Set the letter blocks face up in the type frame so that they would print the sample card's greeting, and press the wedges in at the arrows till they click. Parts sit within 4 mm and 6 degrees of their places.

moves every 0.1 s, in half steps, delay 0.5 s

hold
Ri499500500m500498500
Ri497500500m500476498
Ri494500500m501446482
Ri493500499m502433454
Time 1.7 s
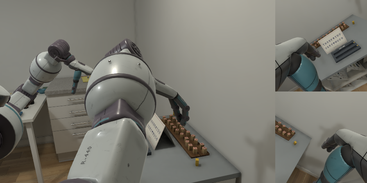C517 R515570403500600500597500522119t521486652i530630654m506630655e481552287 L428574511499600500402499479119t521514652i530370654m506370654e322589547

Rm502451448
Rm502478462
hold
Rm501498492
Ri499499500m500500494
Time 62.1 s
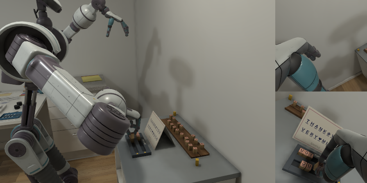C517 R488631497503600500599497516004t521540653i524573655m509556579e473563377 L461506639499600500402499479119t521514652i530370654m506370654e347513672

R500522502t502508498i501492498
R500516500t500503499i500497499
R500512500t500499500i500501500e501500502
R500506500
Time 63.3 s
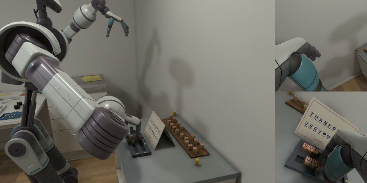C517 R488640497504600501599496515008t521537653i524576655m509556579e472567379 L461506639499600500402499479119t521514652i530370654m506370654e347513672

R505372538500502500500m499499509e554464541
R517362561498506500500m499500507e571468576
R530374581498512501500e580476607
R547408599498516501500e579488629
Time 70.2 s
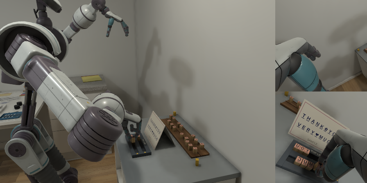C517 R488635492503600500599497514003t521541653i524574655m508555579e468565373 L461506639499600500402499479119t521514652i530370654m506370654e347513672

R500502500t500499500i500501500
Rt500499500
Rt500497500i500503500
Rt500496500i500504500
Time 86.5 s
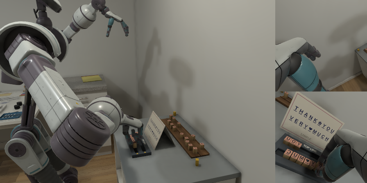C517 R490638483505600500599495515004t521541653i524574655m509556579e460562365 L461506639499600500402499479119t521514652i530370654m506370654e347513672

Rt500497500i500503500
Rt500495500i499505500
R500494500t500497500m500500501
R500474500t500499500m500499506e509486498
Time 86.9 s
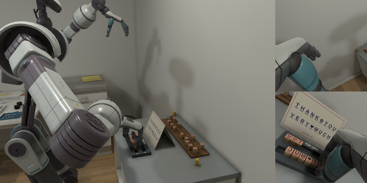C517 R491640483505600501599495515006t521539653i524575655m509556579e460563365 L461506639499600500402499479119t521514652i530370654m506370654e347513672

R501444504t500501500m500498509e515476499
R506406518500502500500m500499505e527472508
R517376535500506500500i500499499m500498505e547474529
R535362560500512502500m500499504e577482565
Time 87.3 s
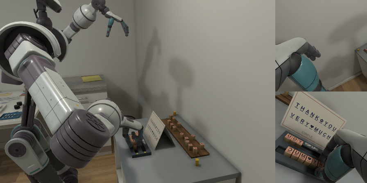C517 R491640483505600501599495515010t521537653i524578655m509556579e460563365 L461506639499600500402499479119t521514652i530370654m506370654e347513672

R557364581498518501500m500499504e600488601
R580380597498524501500m500500503e609492630
R593408602498528501500m499501502e601494641
R601452593498530501500m499501502e580504632
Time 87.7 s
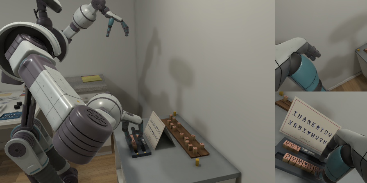C517 R491625486506600501599494514011t521536653i523581655m509554586e465557367 L461506639499600500402499479119t521514652i530370654m506370654e347513672

R606488576500530500500e557510610
R611534544500530500500m500501501e530518575
R617566517500530498500e509526547
R624596496500528498500e497532530
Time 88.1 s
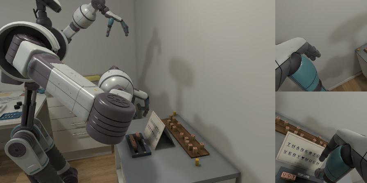C517 R504599502505600500600495500010t521536653i523580654m509553591e486555390 L461506639499600500402499478119t521514652i530370654m506370654e347512672

R619616483500528498500e493538523
R604620475500524498500e490538518
R584608474501518496500e489536514
R553584475501512496500e489528504
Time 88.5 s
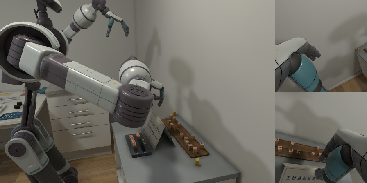C517 R527600515503600499598497478011t521536653i523580654m508554592e493558407 L461507639499600500402499479119t521514652i530370654m506370654e347512672

R528560478
R511528486
hold
hold
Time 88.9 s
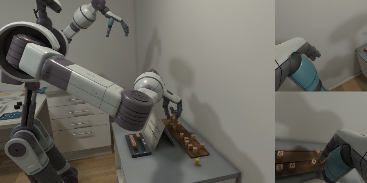C517 R550622512501600498592498461011t521536653i523580654m508554593e492566412 L462506639499600500402499478119t521514652i530370654m506370654e347513672

hold
hold
R502502500
R504502499
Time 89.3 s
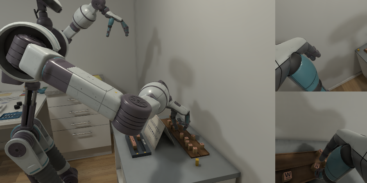C517 R555632508502600498590497457011t521536653i523580654m508554593e491568412 L461506639499600500402499479119t521514652i530370654m506370654e347513672

R507504496500502500500
R509512496
R509520496
R507526497
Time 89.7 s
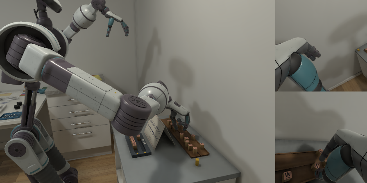C517 R555632508503600498590496457011t521536653i523580654m508554593e491568412 L461506639499600500402499479119t521514652i530370654m506370654e347513672

R502526499t500502500
R500522500t500505500i500497500
R500516500
Rt500504500i500497500
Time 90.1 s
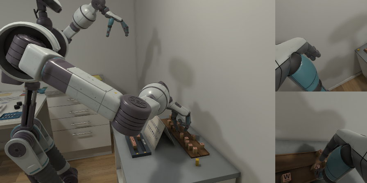C517 R557634508503600498590497457011t521536653i523580654m508554593e490569412 L461506639499600500402499479119t521514652i530370654m506370654e347513672

Rt500504500i500497500
Rt500499500i500496500
Rt500502499i500498499
R500496500t501507498i501494498m500500497
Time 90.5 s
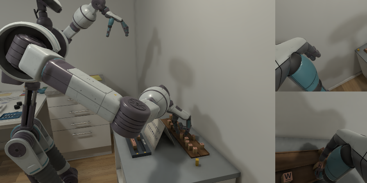C517 R558639508503600498590497457007t521539653i523579654m508554593e490571413 L461506639499600500402499479119t521514652i530370654m506370654e347513672

R500474500t501513496i501492497m500499496e505484495
R500444500i501491498e511472490
R500404500500498500500m500500496e516458485
R496378501500496500500i502490497m500500496e518450484
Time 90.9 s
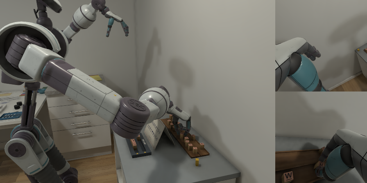C517 R558640508503600498590496457005t521540653i524576655m508554593e489571413 L461506639499600500402499479119t521514652i530370654m506370654e347513672

R494360501500488500500t502509498m500500496e518440475
R485366501500478502500m500500496e514438468
R473398502500460502500e501446453
R463430502500444502500i501491497m500500496e488456436
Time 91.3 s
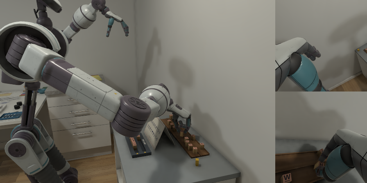C517 R558632507503600498590496457002t521543652i524576655m508554589e491566411 L462506639499600500402499479119t521514652i530370654m506370654e347513672

R451466501500426502500e472466417
R440490500501412504500m500501497e460472408
R432498501501400504500e452470405
R428500502503396503500e453466411
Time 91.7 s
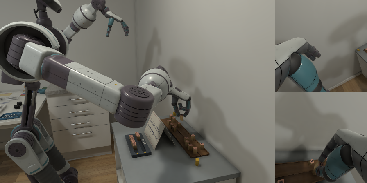C517 R556608508504600499594496465002t521542653i524576654m509554585e494557407 L461506639499600499402499479119t521514652i530370654m506370654e347513672

R432498503503400503500m500501499
R437498504503406503500
R443498505503412503500e481466465
R448500504503418503500e492462480
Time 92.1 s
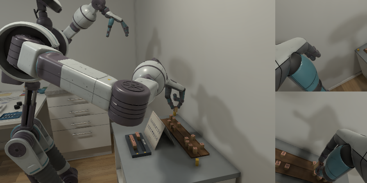C517 R544598508503600499597497523002t521543653i524576654m509555580e487548387 L461506639499600499402499479119t521514652i530370654m506370654e347513672

R450498503503422505500
R448502502501422504500
R446502504501420504500
R446500504501416504500
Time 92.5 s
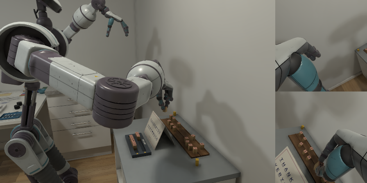C517 R530598509503600501559498581003t521542653i524576654m509556579e481541376 L461506639499600500402499479119t521514652i530370654m506370654e347513672

R439500504501408504500
R433500507500400502500e538514556
R429500506500394502500e545510570
R429500506497392503500e548510583
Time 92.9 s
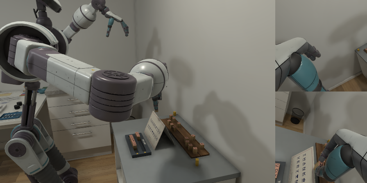C517 R519598510502600502506498600003t521542653i524576654m509556579e482538376 L461506639499600500402499479119t521514652i530370654m506370654e347513672

R428514508497396503500e547516589
R433532507497402503500e543520590
R441562505498414501500e532532583
R454588506498426501500e522542575
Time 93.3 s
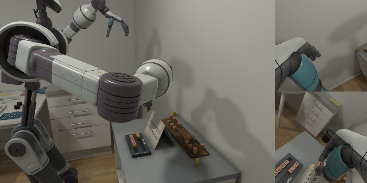C517 R506598510501600503443498582003t521542653i524576654m509556579e488541386 L461506639499600500402499479119t521514652i530370654m506370654e347513672

R464610504498446501500e510550562
R473614502498462501500e501552548
R485594501498478500500e497540530
R492568500498490500500
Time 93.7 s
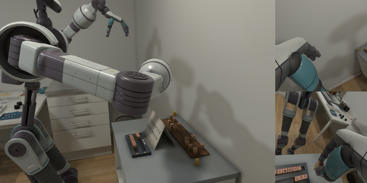C517 R491603512498600503403498523003t521542653i524576654m509556579e496545402 L461507639499600500402499478119t521514652i530370654m506370654e347513672

R496534499
R498512500
hold
hold
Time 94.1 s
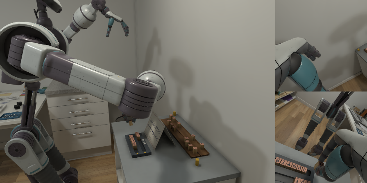C517 R484624512497600501401497487003t521542653i524576654m509556579e497555412 L462506639499600500402499479119t521514652i530370654m506370654e347513672

R502504500500500502500
R504508501501500506500
R504514501500500508500
R502520500500500508500
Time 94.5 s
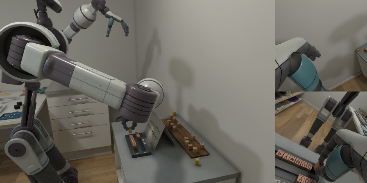C517 R484631512497600501401497485003t521542653i524576654m509556579e496557413 L461506639499600500402499479119t521514652i530370654m506370654e347513672

R500524500
R502524500500500502500
R501522502
R499522504t502507498i501493498
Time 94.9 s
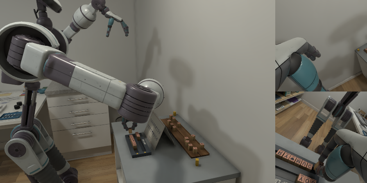C517 R484632512495600501401495485003t521542653i524576654m509556579e496559414 L461506639499600500402499479119t521514652i530370654m506370654e347513672

R497516503t500502499i500498499
R496510501t500499500i500501500
hold
R496502499t500499500i500501500
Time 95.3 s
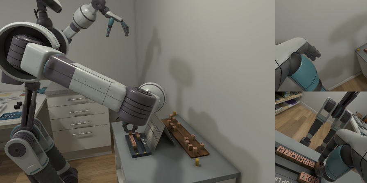C517 R484636512491600501401492485003t521542653i524576654m509556579e495561415 L461506639499600500402499479119t521514652i530370654m506370654e347513672

Ri500501500
Rt500498500i500502500
Ri500501500
Ri500499500
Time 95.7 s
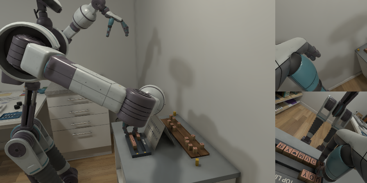C517 R484640513491600500401491485005t521541653i524577654m509556579e495563416 L461506639499600500402499479119t521514652i530370654m506370654e347513672

R500494500t500499500i500499500m500499502
R500474500t500498500m500499503e506482499
R500448500i499501500m500501505
R500410500i499502500m500500505
